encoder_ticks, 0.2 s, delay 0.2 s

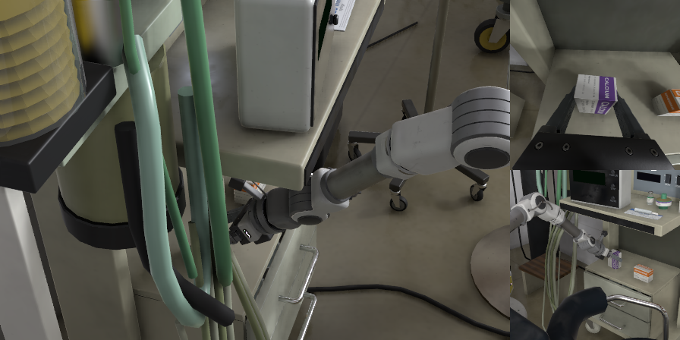R joints -68 75 -24 70 -7 -13 -144, 498 613 49, 56 55 -62, 70 -71 0, 59. Torso joints 11. Camera -512 873 1058, 73 -25 -64, -35 -94 -2
1273,2904,1776,2843,1963,1904,406,59,11

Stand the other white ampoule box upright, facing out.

1167,2916,1654,2881,2106,1955,460,53,11
